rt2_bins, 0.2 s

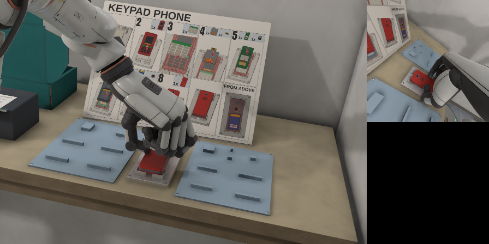R 589 -103 24, 3 -2 -100, -2 -100 2, 12, tips 23 42 152, 25 90 154, 9 62 104, -14 57 93, -30 56 83. Base. Camera -205 -249 486, 90 11 -42, 17 -98 10

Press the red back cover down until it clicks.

0 128 128 129 128 128 128 255 129 137 124 130 120 124 128 128 126 128 128 126 128 128 126 128 128 128
